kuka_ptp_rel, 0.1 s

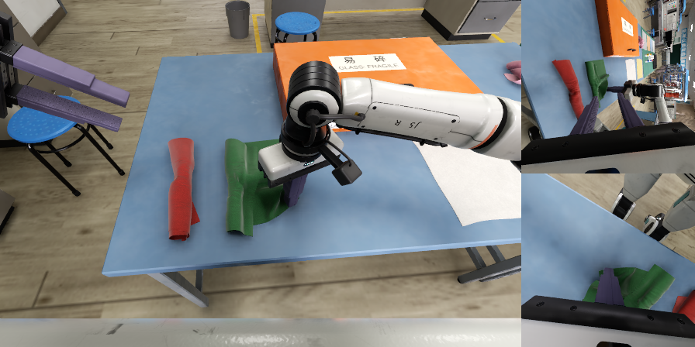R joints 74 26 -82 109 -103 95 -123, 390 -63 14, 0 1 -100, -42 91 0, 0. L joints 83 78 -75 105 -41 70 26, 427 216 217, 8 -82 -57, 4 -57 82, 45. Torso joints 301. Base. Head 0 55. Camera 142 0 459, 57 0 -82, 0 -100 0

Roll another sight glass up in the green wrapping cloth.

R: PTP_REL {A1 -0.12, A2 -0.10, A3 -0.05, A4 0.70, A5 0.02, A6 0.62, A7 2.92}
R: GRIP(1.0)
L: PTP_REL {A1 -0.02, A2 -0.01, A3 -0.01, A4 -0.05, A5 0.01, A6 0.01, A7 -0.04}
